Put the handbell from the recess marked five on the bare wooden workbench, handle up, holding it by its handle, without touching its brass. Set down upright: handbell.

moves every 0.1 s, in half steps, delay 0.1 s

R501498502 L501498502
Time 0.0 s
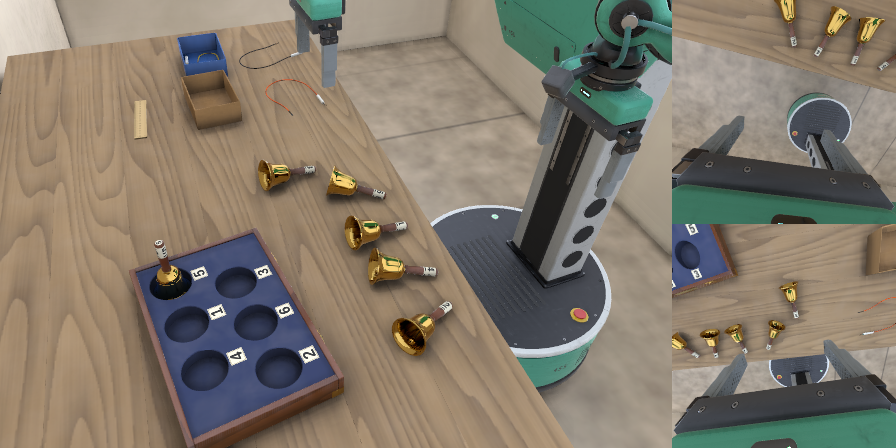C545 R496615458500600500464500593110e499580549 L582615395499600500464500593110e666581360

L495498503
L485500502499502502500
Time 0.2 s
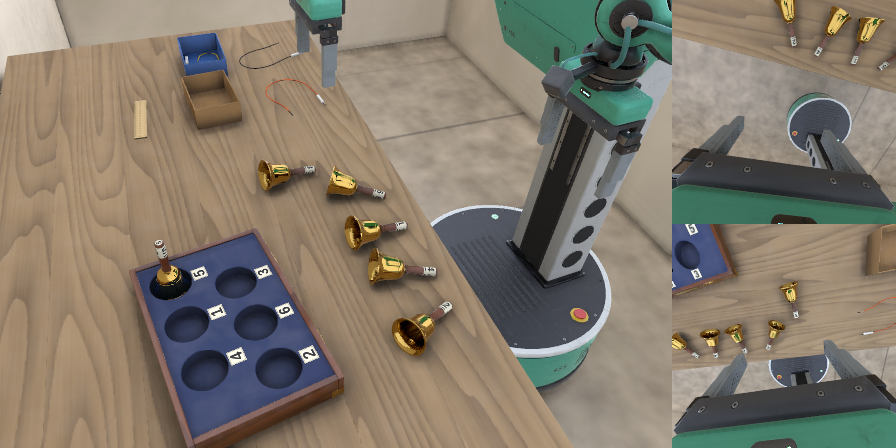C545 R496615458500600500464500593110e499580549 L582615395499600500464499593110e666581360

L465504501498504506500
L443510497500506508492
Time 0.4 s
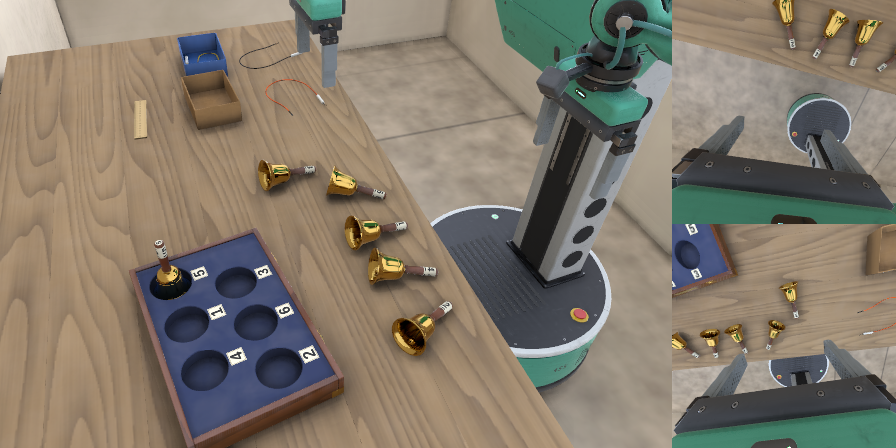C545 R496615458500600500464500593110e499580549 L580616395499600500465499594110e665580359

L420514496499508510500
L400516495499510512490
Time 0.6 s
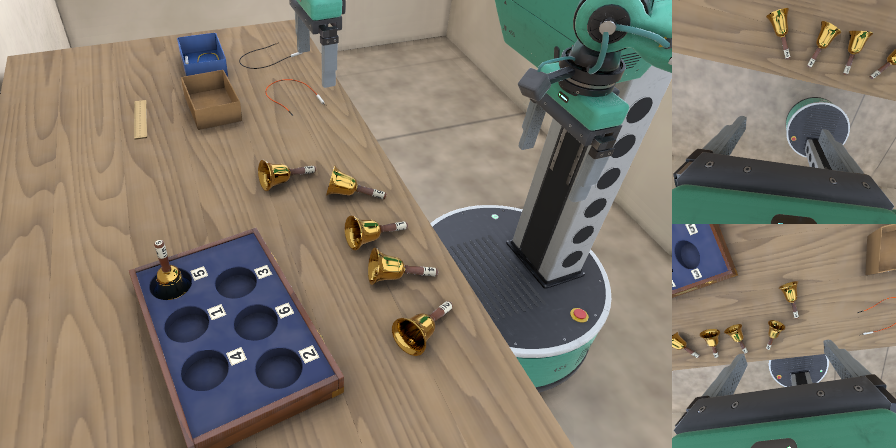C545 R496615458500600500464500593110e499580549 L573617394496600500467498594102e661577359

L390516494498512514500
L384518493499512518492
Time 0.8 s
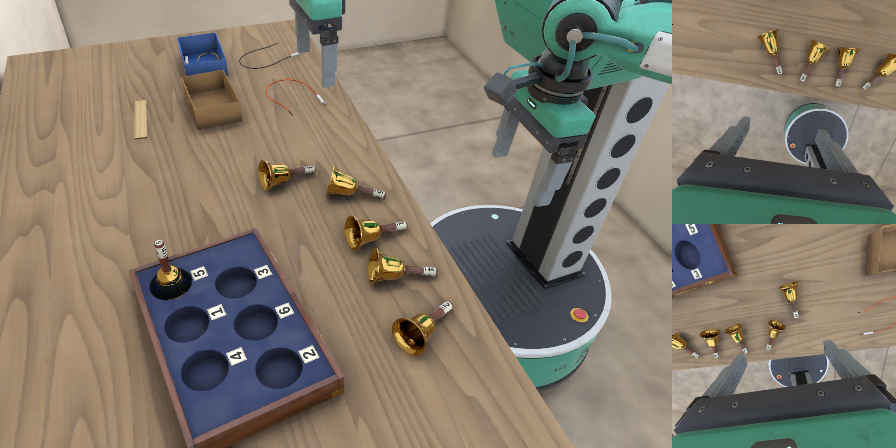C545 R496615458500600500464500593110e499580549 L565619394493600500470498595094e654572359

L381518494498514520500
L383518494498516522492
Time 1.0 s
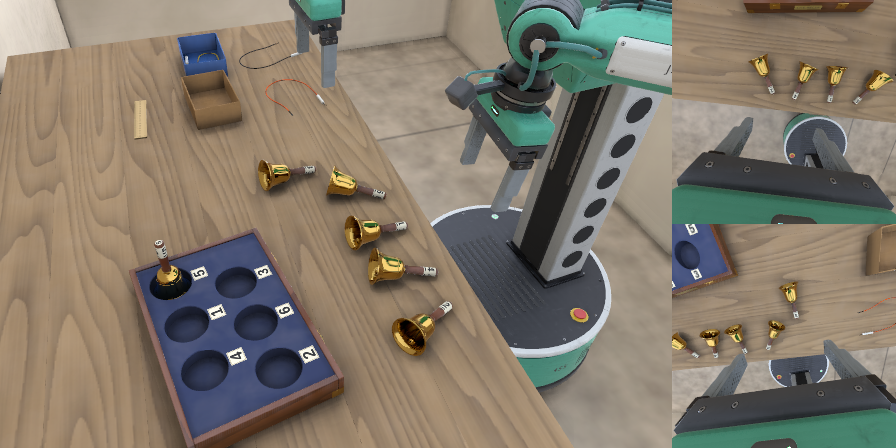C545 R496615458500600500464500593110e499580549 L550621392486599500475496597086e646568359

L381518494498516522500
L381518494499516525492e427490509
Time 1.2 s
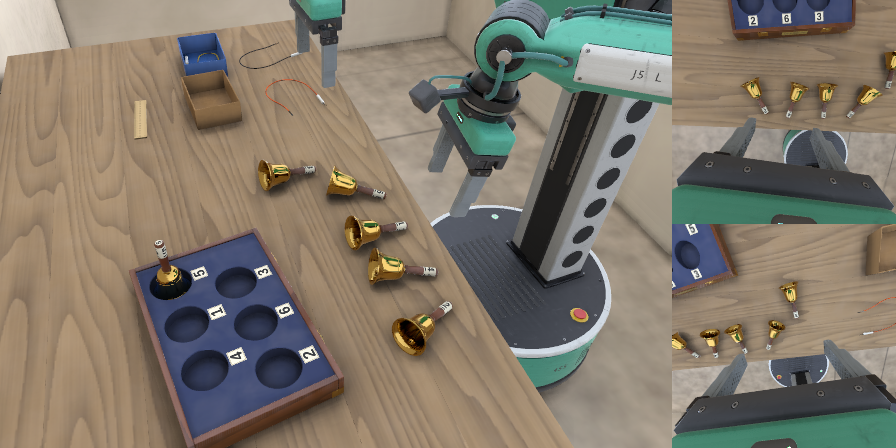C545 R496615458500600500464500593110e499580549 L540623392481598500480496598078e638566359

L379516493499518525500e426492511
L381516494497518524492e426498513
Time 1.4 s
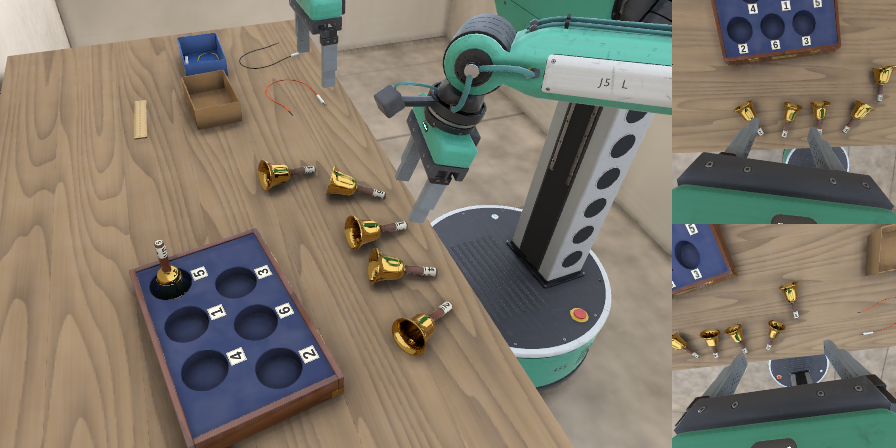C545 R496615458500600500464500593110e499580549 L525626390471596502488494599070e630565360

L381516494497518524500e422510513
L381516494497518524493e425514514
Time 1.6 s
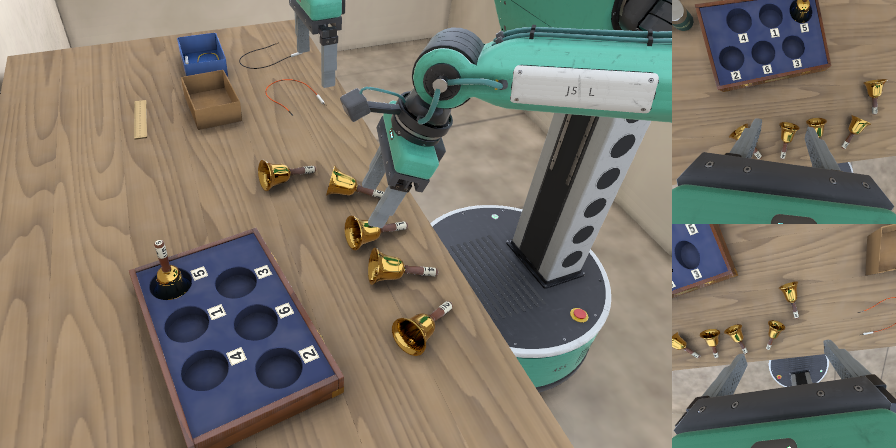C545 R496615458500600500464500593110e499580549 L512627389464593503495495600062e623565361

L381516494499516525500e422518518
L383516494500516523492
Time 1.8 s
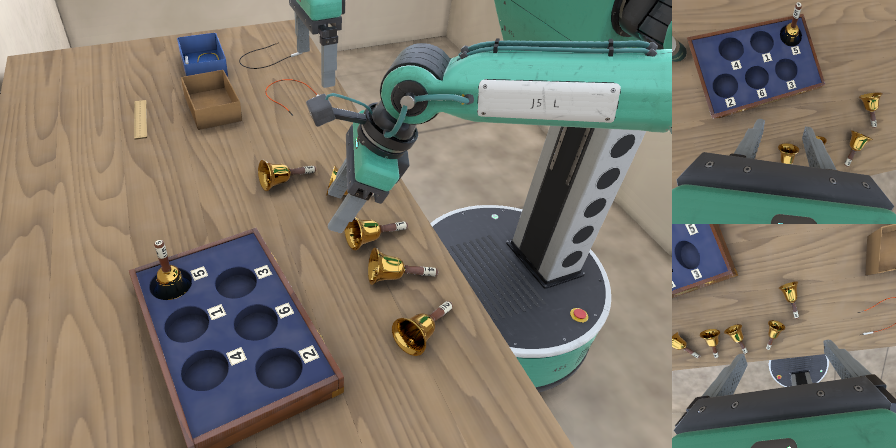C545 R496615458500600500464500593110e499580549 L500629388457590505501495600055e615566362

L385516495498516522500
L387518496498514522497
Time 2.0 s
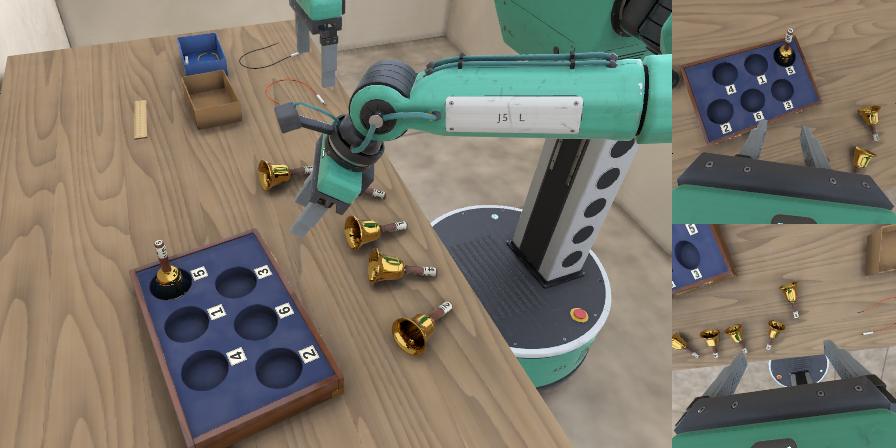C545 R496615458500600500464500593110e499580549 L488631387451587508508495600047e607568364

L388520498498512520500e421536532
L395520498497512518500
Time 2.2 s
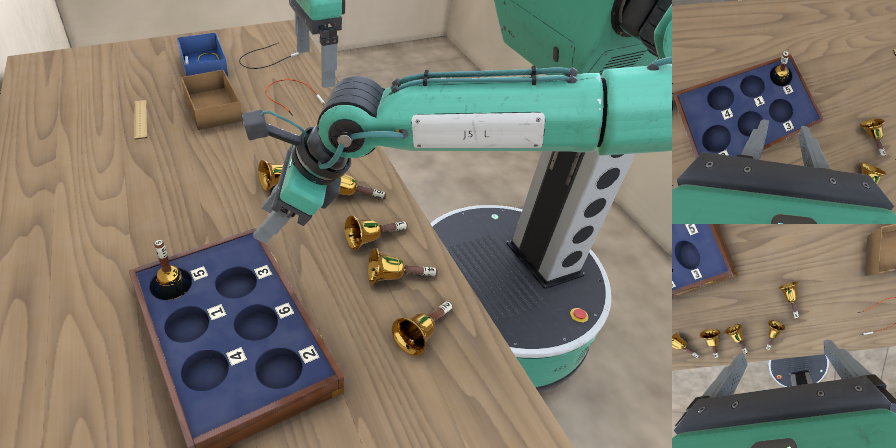C545 R496615458500600500464500593110e499580549 L476634386445583510513497599044e599572366

L402520500498510514500
L417524500499508512500
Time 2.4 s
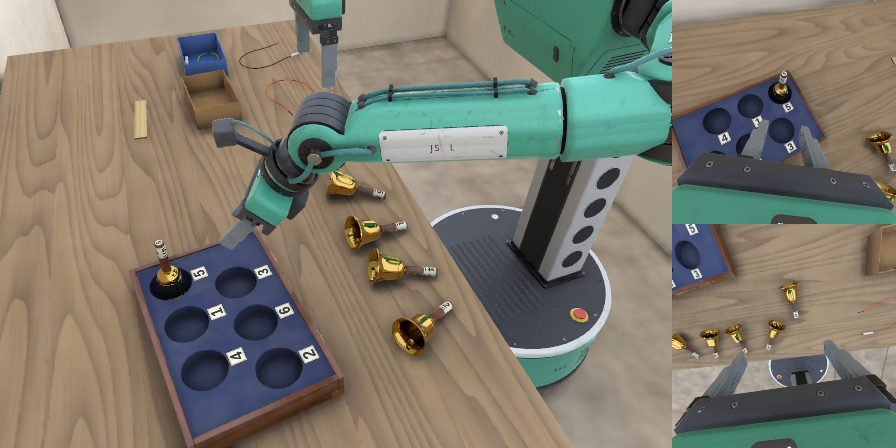C545 R496615458500600500464500593110e499580549 L465636386441580512517498598044e591576370

L439520502499506510500
L462514502500504508500
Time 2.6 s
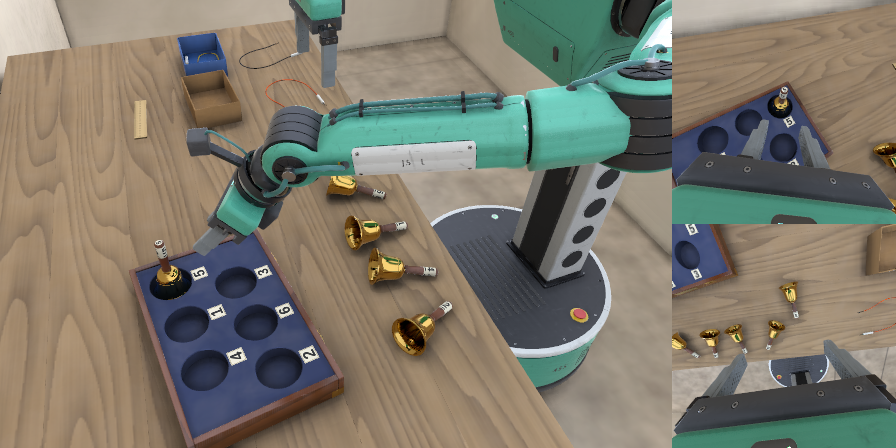C545 R496615458500600500464500593110e499580549 L458638386440579513520499598044e584581374

L481504503
hold
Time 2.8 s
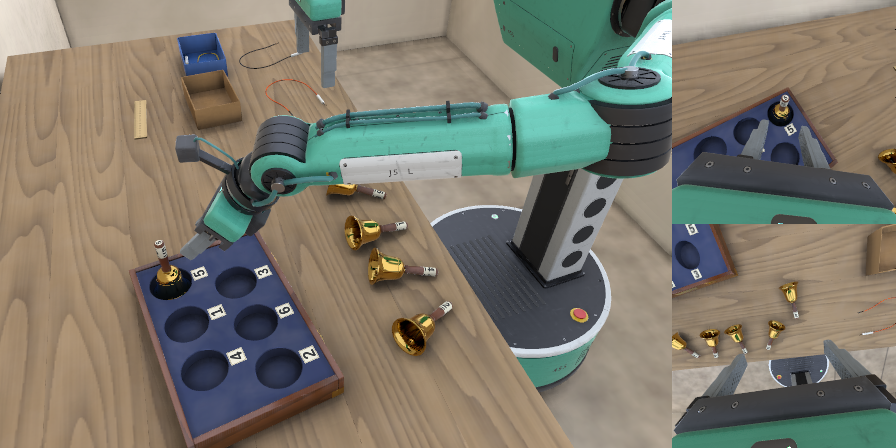C545 R496615458500600500464500593110e499580549 L454640386438577514521499598044e581584375

hold
hold
hold
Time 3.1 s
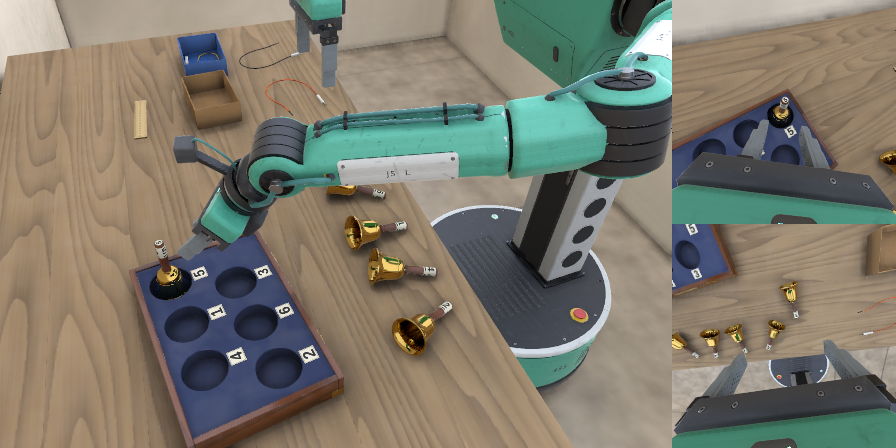C545 R496615458500600500464500593110e499580549 L453640386437577514521500598044e580584376

hold
L503496503
L503494505
hold
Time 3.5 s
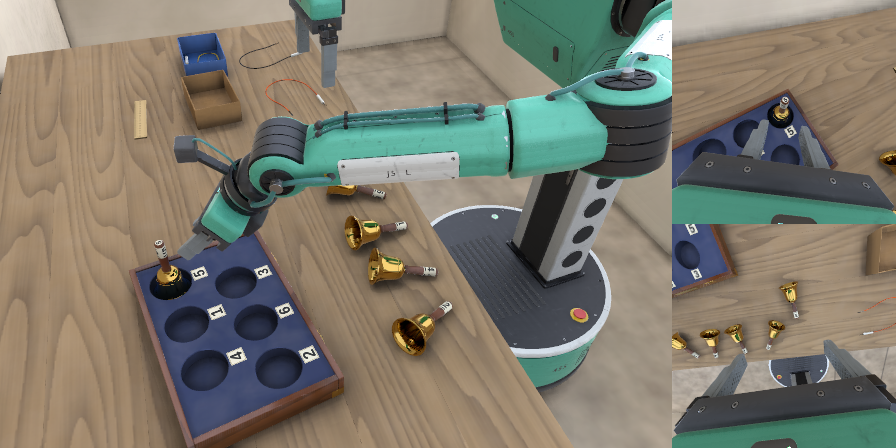C545 R496615458500600500464500593110e499580549 L453640386437577514521500598044e580584376

hold
hold
L495500503
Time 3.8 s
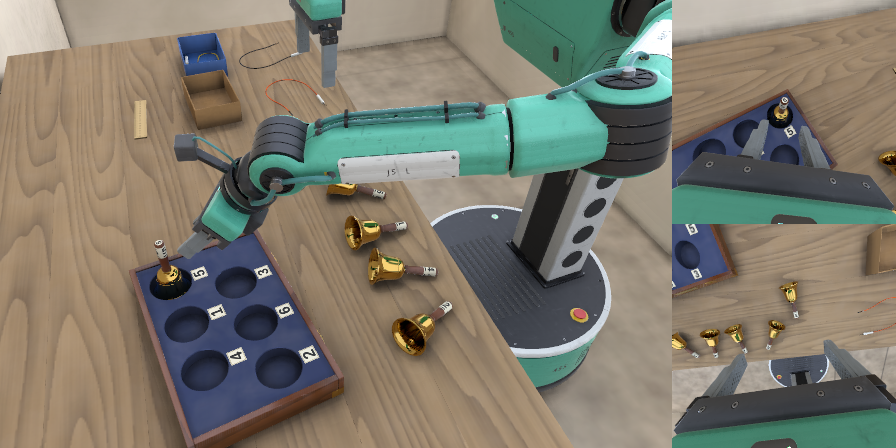C545 R496615458500600500464500593110e499580549 L453640386437577514521500598044e580584376

L486502504
L469510506e462516531
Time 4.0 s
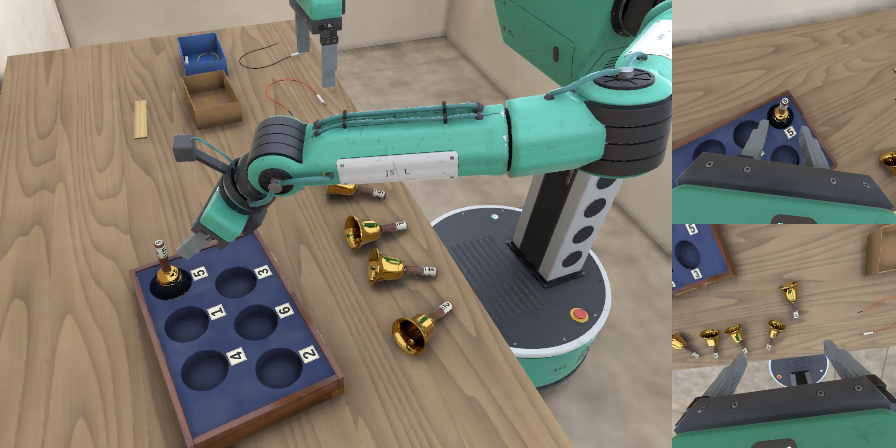C545 R496615458500600500464500593110e499580549 L453640386437577514521500598044e580584376

L456516509e448522544
L451526511
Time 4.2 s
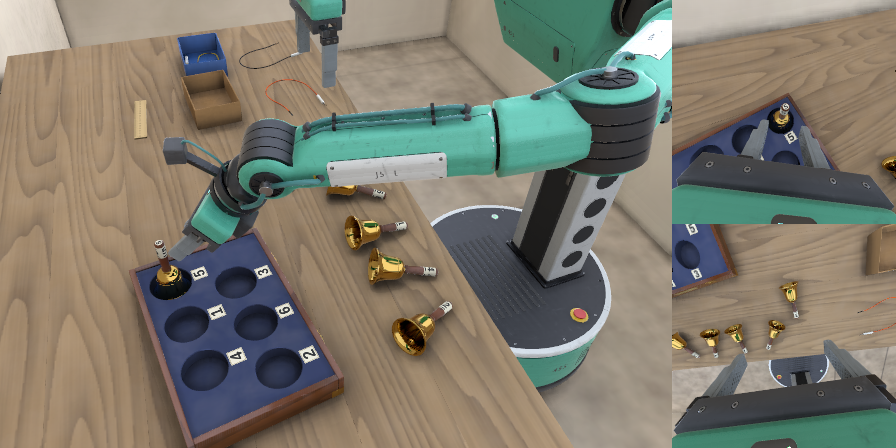C545 R496615458500600500464500593110e499580549 L448642386437577514521499598044e577585378

L456532510
L466532509
